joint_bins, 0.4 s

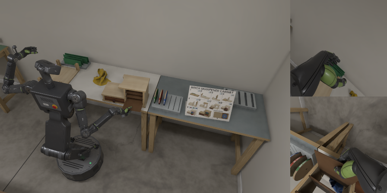R joints -28 10 55 124 -143 57 -17, 281 -581 60, 90 -43 1, -5 -13 -99, 0, tips 16 38 123, 21 51 125, 5 50 124, -12 47 121, -27 48 108. L joints -7 69 62 123 83 -69 90, 397 408 460, 67 -69 -26, -72 -70 -2, 60, tips 15 -10 124, 21 -85 126, 4 -84 126, -13 -85 122, -28 -87 109. Torso joints 460. Base. Camera -916 -1041 1528, 68 18 -71, 27 -96 1

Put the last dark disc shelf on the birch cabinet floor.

156 147 101 118 92 148 152 0 128 128 128 128 128 128 128 128 128 128 128 128 128 128 128 128 128 128 128 128 128 128 159 128 128 128 128 128 128 128 128 128 128 128 128 128 128 128 128 128 128 128
